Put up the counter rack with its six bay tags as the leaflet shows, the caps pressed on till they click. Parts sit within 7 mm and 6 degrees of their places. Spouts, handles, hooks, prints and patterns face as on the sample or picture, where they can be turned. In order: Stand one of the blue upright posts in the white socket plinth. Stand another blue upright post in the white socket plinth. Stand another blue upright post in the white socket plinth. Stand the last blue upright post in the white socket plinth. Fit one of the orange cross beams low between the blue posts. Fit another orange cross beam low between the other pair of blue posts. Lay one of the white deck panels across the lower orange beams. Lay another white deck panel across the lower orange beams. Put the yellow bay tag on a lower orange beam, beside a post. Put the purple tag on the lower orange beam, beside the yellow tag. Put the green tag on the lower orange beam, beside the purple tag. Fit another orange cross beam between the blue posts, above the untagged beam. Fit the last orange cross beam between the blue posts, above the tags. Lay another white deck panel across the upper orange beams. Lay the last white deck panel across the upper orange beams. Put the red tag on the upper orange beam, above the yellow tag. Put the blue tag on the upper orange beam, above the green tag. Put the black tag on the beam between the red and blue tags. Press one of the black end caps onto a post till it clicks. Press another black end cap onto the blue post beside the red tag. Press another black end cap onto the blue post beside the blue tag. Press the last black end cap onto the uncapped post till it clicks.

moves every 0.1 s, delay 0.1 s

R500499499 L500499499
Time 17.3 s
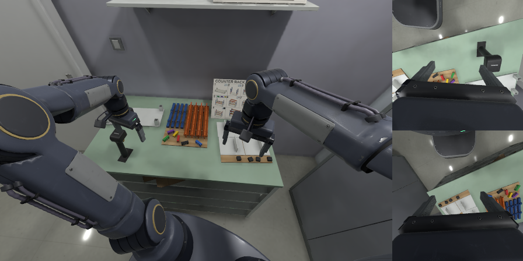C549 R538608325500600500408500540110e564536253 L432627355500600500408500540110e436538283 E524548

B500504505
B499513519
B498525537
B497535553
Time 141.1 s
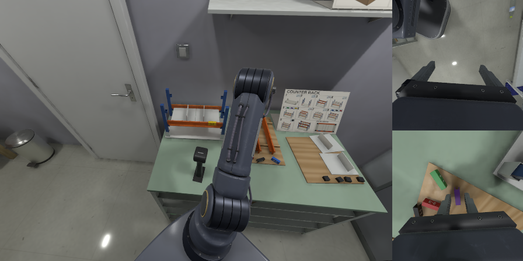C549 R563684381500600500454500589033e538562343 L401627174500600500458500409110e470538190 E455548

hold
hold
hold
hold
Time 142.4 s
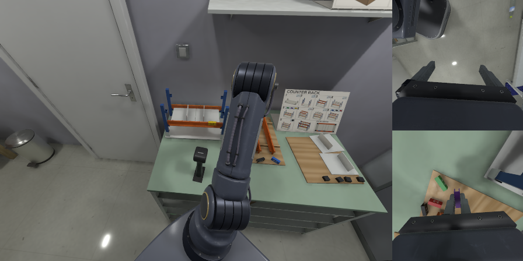C549 R554670379500600501459500591012e533551334 L401627174500600500458500409110e471538190 E455548

R450477490500509500500
R447478490499509500500
R449478491499510500500e493485477
R450478494500510500500
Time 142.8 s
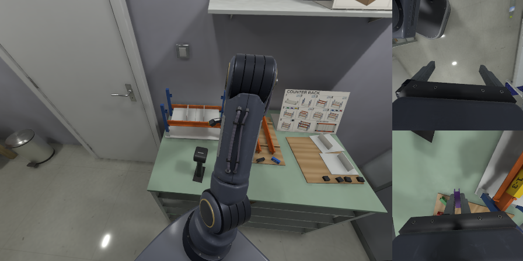C548 R532661376500600500472500596012e527544324 L401627174500600500458500409110e471538190 E455548

R454479499500510500500
R455480507500510501500
R459482515500510501500
R464484523500510500500
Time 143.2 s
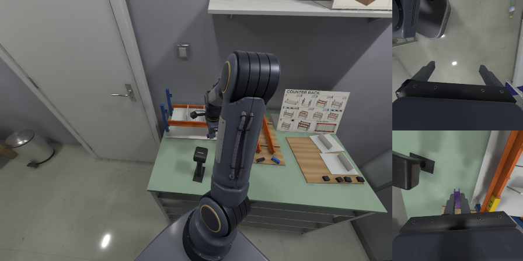C548 R514652378500600500486500599012e523542321 L401627174500600500458500409110e471538191 E455548

R466484532500510500500
R470485540500510500500
R474487544500510500500
R481495538501508500500
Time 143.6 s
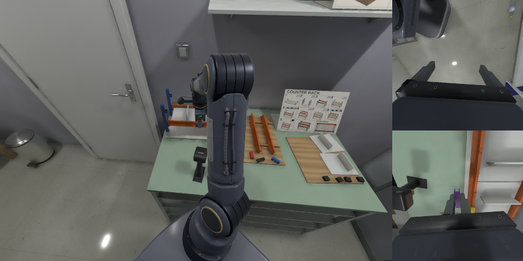C548 R501646394501600499501501600012e513546329 L401627174500600500458500409110e471538190 E455548

R487502528501505501500
R494507514501503501500
R498509505
R500506500
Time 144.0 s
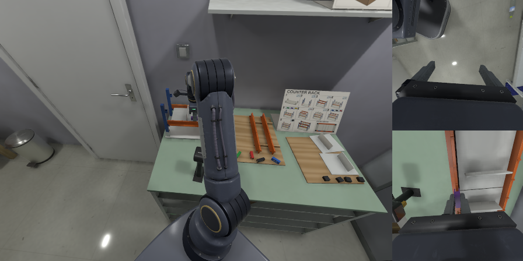C549 R497649401500600500506500600012e508551334 L401627174500600500458500409110e471538190 E455548

hold
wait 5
R501501499
R501503499
R500505499
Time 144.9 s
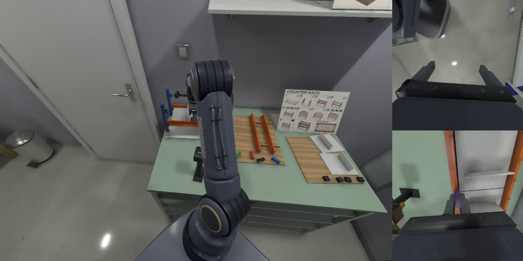C549 R498650401500600501506499600012e508551335 L401627174500600500458500409110e471538190 E455548

R500506499
R500505499
R500504499
hold
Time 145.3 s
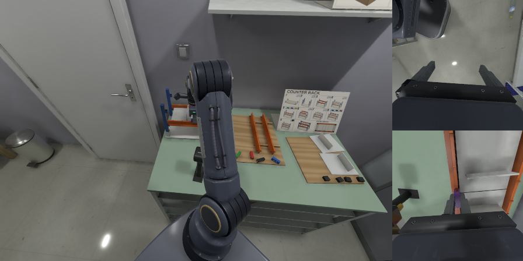C549 R497652401500600500506500600012e508552335 L401627174500600500458500409110e471538190 E455548

hold
hold
R501502499
R501505499
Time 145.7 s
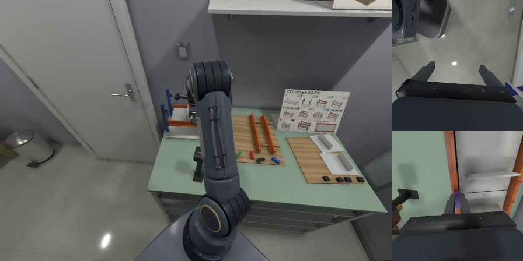C549 R497653401500600501506499600012e508552336 L401627174500600500458500409110e471538190 E455548

R500507499
R500507499
hold
hold
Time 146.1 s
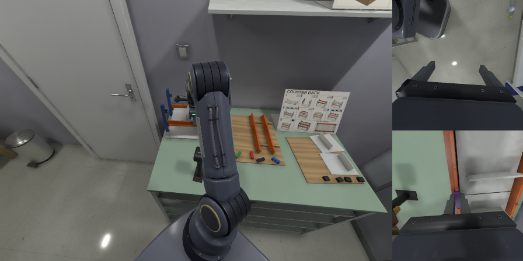C548 R497656401500600501506499600012e507553337 L401628174500600500458500409110e471538190 E455548

hold
R500500500500500500513
hold
hold
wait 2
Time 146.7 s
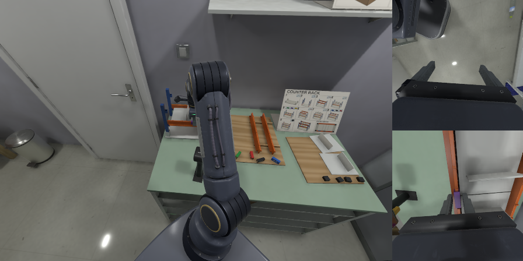C549 R497656401500600500506500600025e507553337 L401627174500600500458500409110e471538190 E455548

R501493499
R502486498
R507479494500498501500
R513477488499495501500
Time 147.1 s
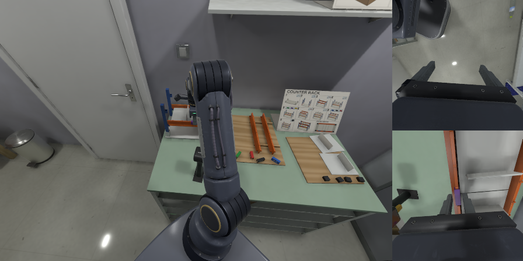C549 R499651400500600500505500600025e509551334 L401627174500600500458500409110e471538190 E455548

R525479479499491502500
R535483472499487503508
R540485468499485503500
R541486466498485503500
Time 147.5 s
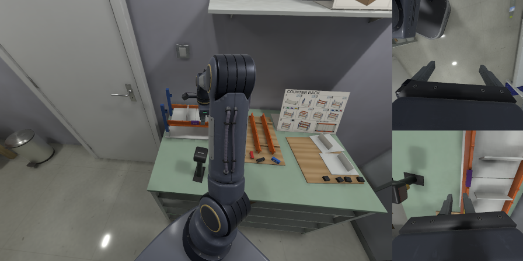C549 R511644390496600499488501599025e521544325 L401627174500600500458500409110e471538190 E455548

R541486466498486503500
R540487468498486503500
R539490470498485503500
R537496473498485502500
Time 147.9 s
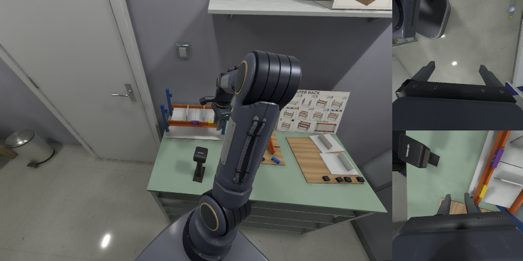C548 R530638375492600495465502594033e533539313 L401627174500600500458500409110e471538191 E455548

R536502477498485502500
R533509482498486503500
R531516486499485503500
R529523490499485503500
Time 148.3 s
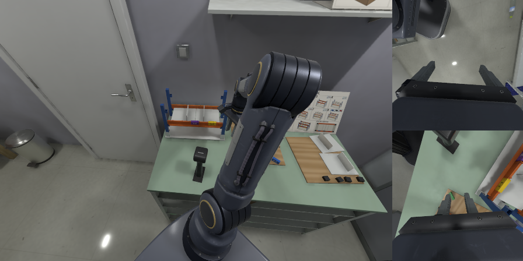C548 R543642369489599491448502585033e536539311 L401627174500600500458500409110e471538191 E455548

R527531495498485503500
R525537500498486503500
R524543503499485503500
R521544504499486502500
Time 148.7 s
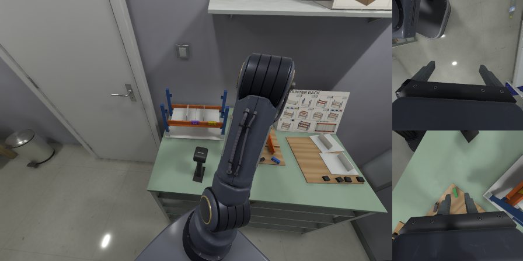C548 R553657368487598486431501572033e533546326 L401627174500600501458500409110e471538190 E455548

R517541503499489502500
R510533502500493501500
R504522500501496501500
R501513499
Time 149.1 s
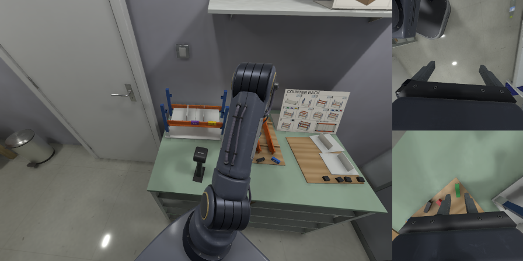C549 R558672369486598484423500564033e535555338 L401627174500600500458500409110e470538190 E455548

hold
R500501499
hold
hold
hold
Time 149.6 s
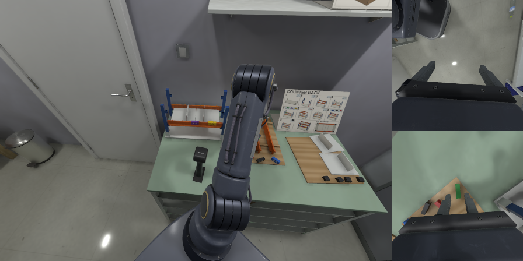C548 R559673369486598484423500564033e535556339 L401627174500600500458500409110e471538190 E455548

hold
R499503499
R498507499
R497513498
R497517497
R497518496
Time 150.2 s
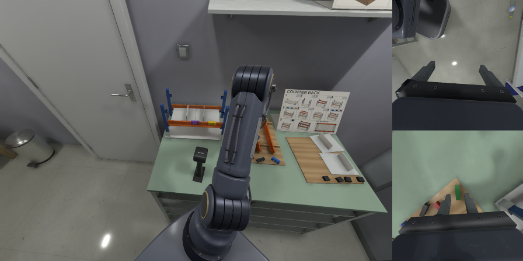C548 R558679368486598484423500564033e536559341 L401627174500600500458500409110e471538190 E455548

R497516497500500500467
R498512498
R499507498
hold
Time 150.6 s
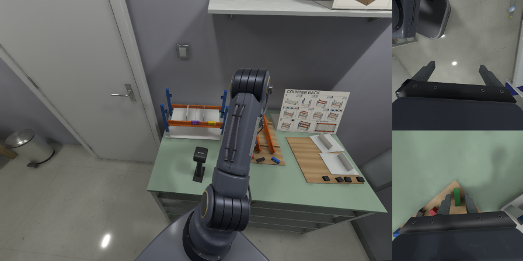C549 R557684367486598484423500564033e536562344 L401627174500600500458500409110e471538190 E455548

R500500499
hold
hold
hold
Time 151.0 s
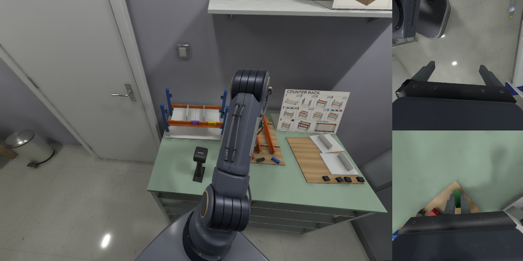C549 R557684367486598484423500564012e536562344 L401627174500600500458500409110e471538190 E455548

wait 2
R500494500
R499487500
R496477499500501500500
R491470500500503500500
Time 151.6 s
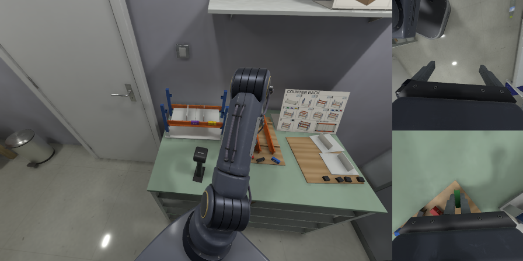C549 R556679367486598484423500564012e535558341 L401627174500600500458500409110e470538190 E455548

R480468502500506500500
R469469503499509500500
R458472504499513500500
R452473506500515500500
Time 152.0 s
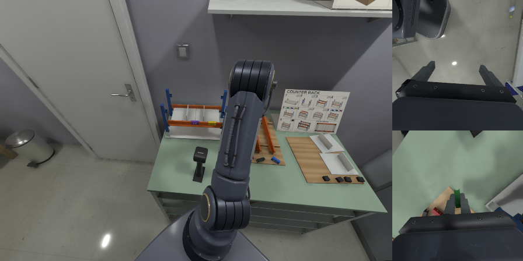C548 R545667369485598486432500573012e531550332 L401627174500600500458500409110e471538190 E455548

R449475507500515500500
R450476508500515500500
R450477511500516500500
R451479515500516500500
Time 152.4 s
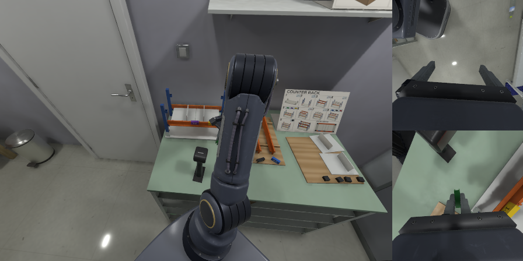C548 R523656372482598490450500586012e526544324 L401627174500600500458500409110e471538191 E455548

R453482518500516501500
R452484521500516501500
R454486525500516500500
R454487528501516500500
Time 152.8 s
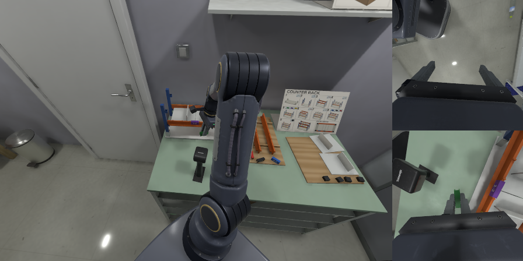C548 R503650381480598494471500596012e520544324 L401627174500600500458500409110e471538191 E455548

R455490530501515500500
R455491531500515500500
R455491533500515500500
R457492532501515501500
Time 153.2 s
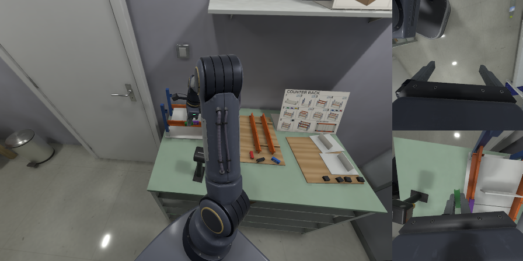C549 R484646394480598498493501600012e508548330 L401627174500600500458500409110e471538190 E455548

R466498526501512501500
R476505518501509501500
R489509509
R497509502
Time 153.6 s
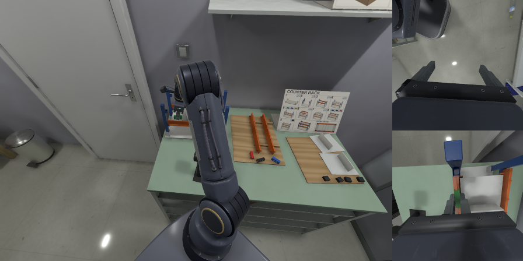C549 R473647403479598502506500600012e500553334 L401627174500600500458500409110e471538190 E455548

R501505500500500500500
R501502499
hold
hold
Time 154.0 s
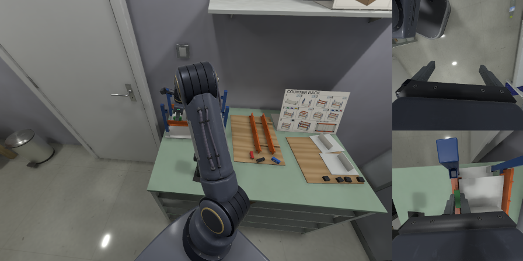C549 R473649403479598501506500600012e500554335 L401627174500600500458500409110e471538190 E455548

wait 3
R500500499
R500502499
R500505499
R500506499
R500505500
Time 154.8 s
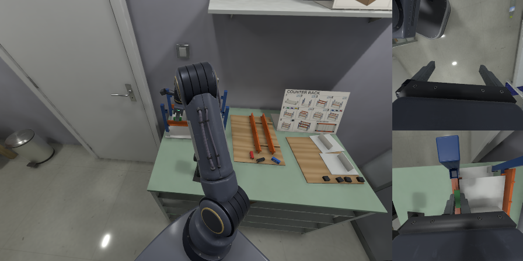C549 R473651403479598501506500600012e499554335 L401627174500600500458500409110e471538190 E455548

R501503500
R501501499
hold
hold
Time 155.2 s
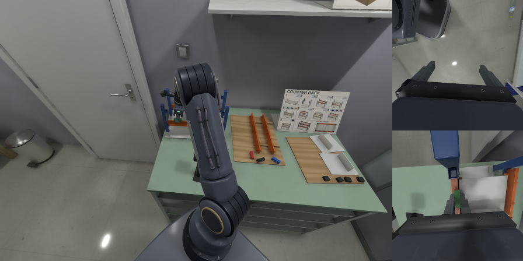C549 R473652403479598501506500600012e499555336 L401627174500600500458500409110e471538190 E455548

hold
R500502500
R500506500
R501507500
R501506499
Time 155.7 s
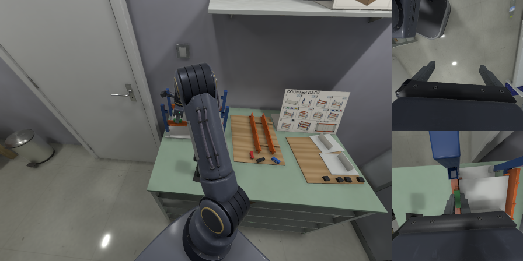C549 R473654403479598501506500600012e499556337 L401627174500600500458500409110e471538190 E455548

R501504499
hold
hold
hold
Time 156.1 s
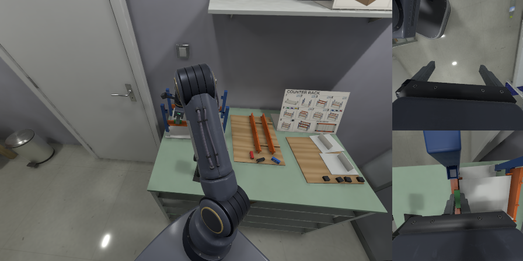C548 R473655403479598502506500600012e499556337 L401628174500600500458500409110e471538190 E455548

R500500499500500500513
hold
hold
hold
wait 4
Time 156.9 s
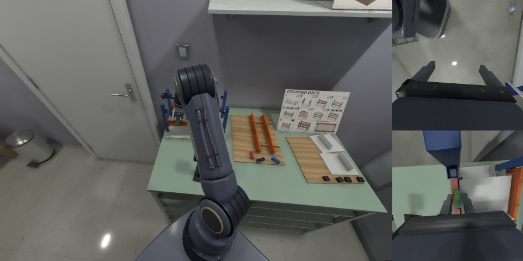C549 R473655403479598501506500600025e499556337 L401627174500600500458500409110e471538190 E455548

R501498499
R501492499
R503484499500501500500
R511474497501504500500
R520467495503507500500
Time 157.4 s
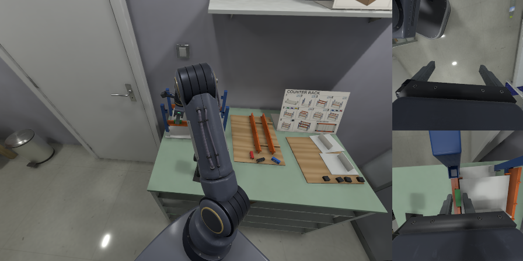C549 R474651402479598502507500600025e501553334 L401627174500600500458500409110e471538190 E455548

R531463490504512500500
R539464488504515500503
R543463487505517500500
R543463487505517500500
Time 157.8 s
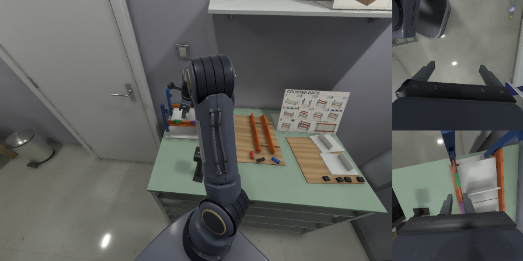C548 R488636399480597511525494597025e512542321 L401627174500600500458500409110e471538190 E455548

R544462486505517500500
R544463487505517500503
R544464488505517500503
R546467490505518500503
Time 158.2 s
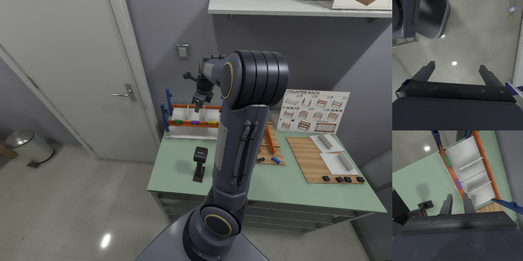C548 R506621394484596523548487587025e532537306 L401628174500600500458500409110e471538191 E455548

R549473494505518501503
R551480500505517501500
R551490507506516502500
R553498512506517503500
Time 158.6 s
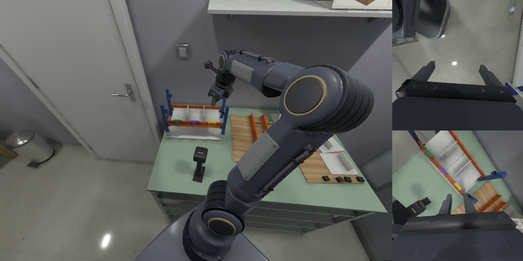C548 R529610393489593536571482568028e553541297 L401627174500600500458500409110e470538191 E455548

R550510512506516503500e507502494
R545520510507516503500
R541531507508516504500
R538538505507515505500e500501505
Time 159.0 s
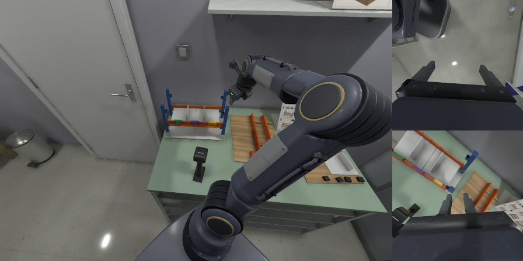C548 R547616397494589545584481550028e554541296 L401627174500600500458500409110e470538191 E455548

R536542504507515505500e506505509
R536543504508515506500
R536543503508515506500
R537544503508515506500
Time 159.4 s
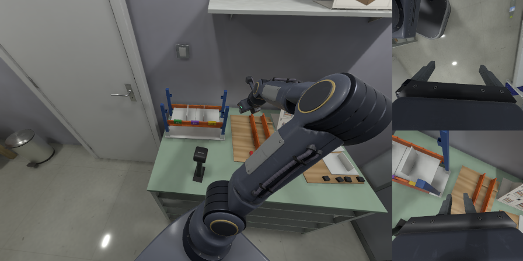C548 R563634399497583555594484529028e561546300 L401627174500600501458500409110e471538191 E455548

R535543503508515506500
R536545502508515507500
R535543503508514507500
R534542503508513507500
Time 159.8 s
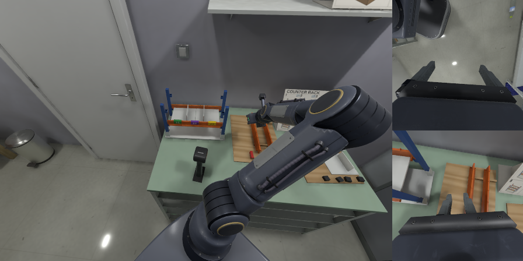C548 R578653400502577564599492506028e573557305 L401627174500600501458500409110e470538191 E455548

R528539504507511506500
R521533504505508504500
R511522505503505502500
R504512504e508513505
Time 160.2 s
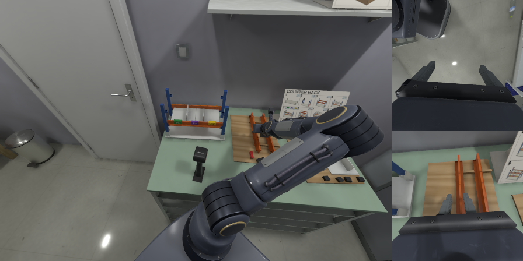C548 R589669402506571570600500491028e583569309 L401627174500600500458500409110e470538190 E455548

R500505502e504506502
hold
hold
hold
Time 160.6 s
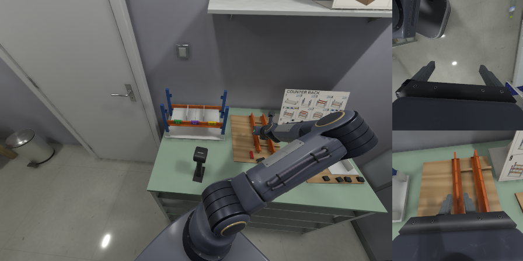C548 R589671403506571570600500491028e584571310 L401627174500600500458500409110e470538191 E455548

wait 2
R499499500
R498498500
hold
R499499500
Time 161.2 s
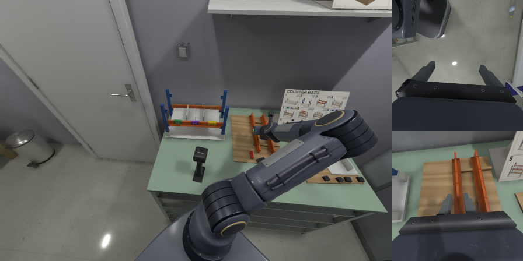C548 R589671403506571570600500491028e584570310 L401627174500600500458500409110e470538191 E455548

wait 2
R500502502
R501506505
R501510509
R502513512
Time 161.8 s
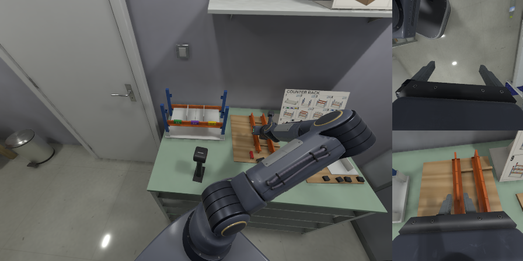C548 R590673405506571570600500491028e585573312 L401627174500600500458500409110e470538191 E455548

R501513513
R501511512500500500472
R500508509
R500505505
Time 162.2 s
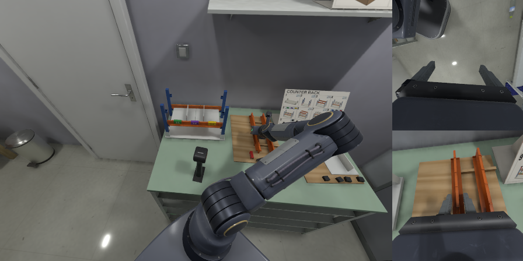C548 R590678410506571570600500491028e585578317 L401627174500600500458500409110e470538190 E455548

R500502502
hold
hold
R499494499
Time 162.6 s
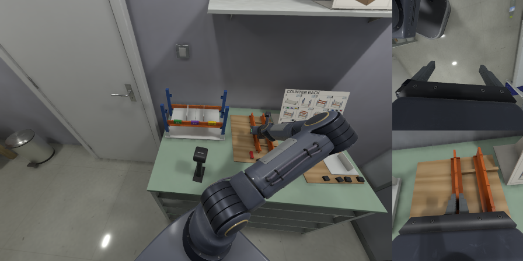C548 R590679411506571570600500491006e585579318 L401627174500600500458500409110e470538191 E455548

R499487500
R499476501500499500500
R497467501500498500500
R492460504501494500500
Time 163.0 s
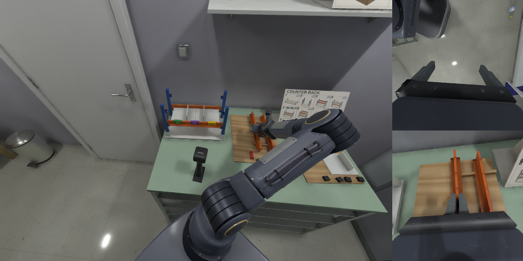C549 R590673411506571570600500492006e583573315 L401627174500600500458500409110e470538190 E455548

R486456509501490500500
R482453513500486499500
R478452516500483499500e500493489
R475450518501481500500
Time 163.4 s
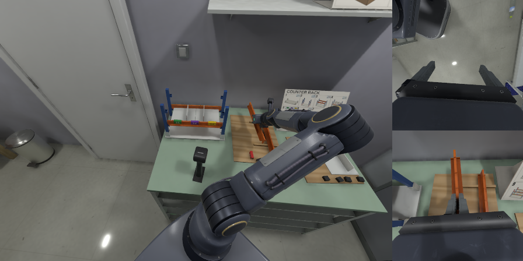C548 R584654415495571570600500508006e581567310 L401627174500600500458500409110e470538191 E455548

R476451517501481501500
R475451517500481500500
R474452516500481500500
R472454515501481500500
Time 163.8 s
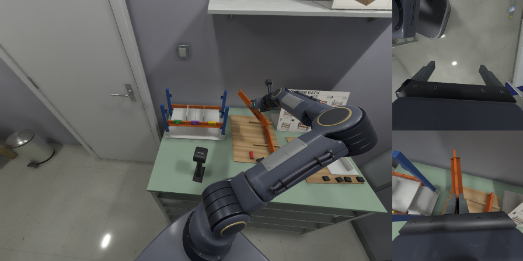C548 R574634422475571566594500535006e581567311 L401628174500600500458500409110e470538190 E455548

R470460513501481500500
R466465512500481500500
R463472509500481500500
R459478506501481500500
